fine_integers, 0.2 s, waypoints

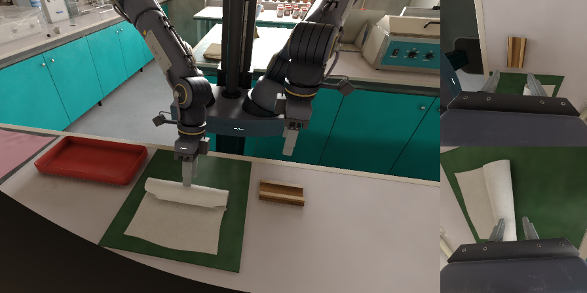R 523 -34 907, 26 -1 -97, -97 3 -26, 39. L 471 200 1025, 0 0 -100, 100 -2 0, 61. Base. Camera 959 113 1365, -78 -12 -61, -18 98 3
52268,-3363,90746,-20541,21121,-2747,3884,47090,20015,102501,-22469,-21944,36,6073,0,0,0

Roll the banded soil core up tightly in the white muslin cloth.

54348,-3459,90676,-20548,21138,-2749,3877,47092,20008,102502,-22466,-21940,41,6073,0,-3,1
